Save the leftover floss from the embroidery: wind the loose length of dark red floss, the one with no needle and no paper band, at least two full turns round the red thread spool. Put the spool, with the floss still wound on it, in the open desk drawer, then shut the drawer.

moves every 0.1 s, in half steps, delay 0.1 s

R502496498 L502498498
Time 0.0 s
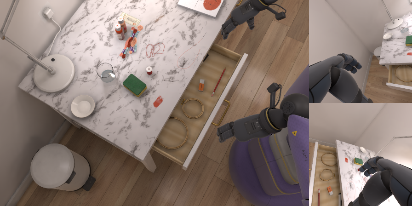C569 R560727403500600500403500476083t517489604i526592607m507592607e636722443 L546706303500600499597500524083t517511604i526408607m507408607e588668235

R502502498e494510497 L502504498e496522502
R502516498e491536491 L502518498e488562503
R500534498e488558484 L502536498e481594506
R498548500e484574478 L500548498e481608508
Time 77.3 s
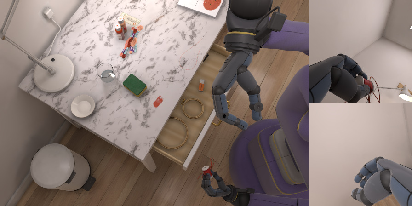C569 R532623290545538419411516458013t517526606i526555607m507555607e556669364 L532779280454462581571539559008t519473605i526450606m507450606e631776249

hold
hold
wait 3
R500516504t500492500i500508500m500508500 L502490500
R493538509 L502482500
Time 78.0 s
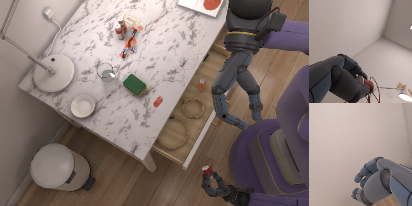C569 R532624290545538419411516458014t517526606i526555607m507555607e555671364 L532779280454462581571539559008t519473605i526450606m507450606e631776249

R486560514 L500474500
R484574518 L500466500
R482586518 L502462500
R480590520 L502462500
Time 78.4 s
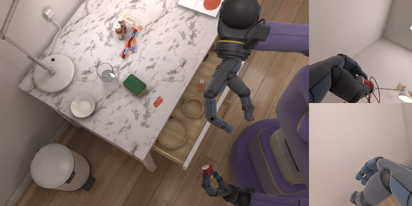C569 R528638293545538419411516458029t517519606i526563607m507563607e550686370 L531774280454462581571539559008t519473605i526450606m507450606e634777247

R479594522500498500500 L500464502
R479596522 L500464502
R480596520 L500462500
R480594520 L500462500
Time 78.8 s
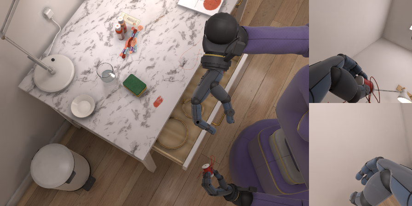C569 R523659298545538419411516458029t517519606i526563607m507563607e548704377 L531766280454462581571539559008t519473605i526450606m507450606e636777246

R480594520 L502462500
R478594519 L502464500
R478594519 L500464500
R480594520 L500464500
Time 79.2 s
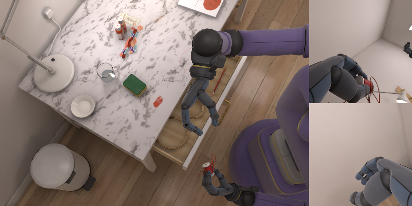C569 R518679302545538419411516458029t517519606i526563607m507563607e551720384 L531759280454463581571539559008t519473605i526450606m507450606e636777245

R480594520500498500500 L500462500
R479594522 L502464500
R480594518 L502468500
R482594514 L502474500
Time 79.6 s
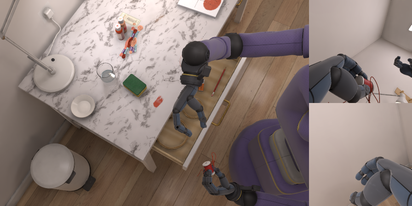C569 R513700306545538419411516458029t517519606i526563607m507563607e556733389 L530752281454463581571539559008t519473605i526450606m507450606e637777244

R489594507 L500478500
R494594501 L500482500
R501594492
R506594485
